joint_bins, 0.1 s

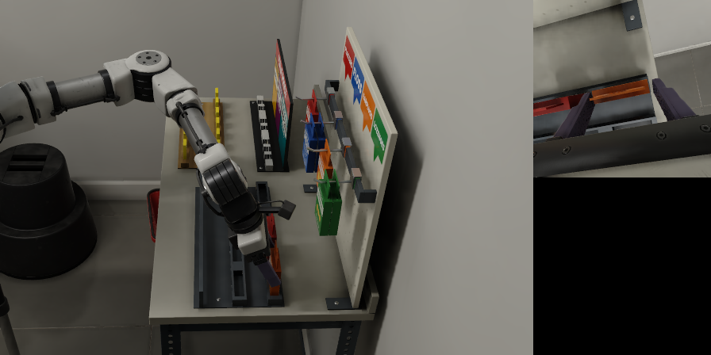R joints -30 94 94 101 -68 -77 -75, 815 -183 73, 43 -1 -90, 0 -100 1, 80. Torso joints 663. Base. Camera 677 -1064 971, 10 79 -61, 99 -8 6

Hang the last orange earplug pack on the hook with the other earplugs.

128 128 128 128 128 128 128 145 128 128 128 128
